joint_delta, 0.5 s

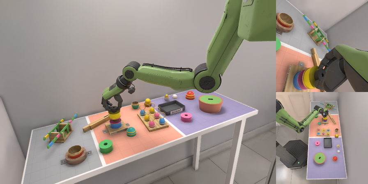R joints 13 6 87 -59 -19, 571 -224 114, 8 -29 -95, 97 24 0, 27, tips 15 25 124, 22 67 125, 4 67 126, -13 63 121. Torso joints 825. Base. Camera 236 452 498, 27 -88 -38, -96 -27 -6

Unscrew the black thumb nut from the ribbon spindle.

R501503495504498520t499488500i500513501m500512500r500515500 B500500500
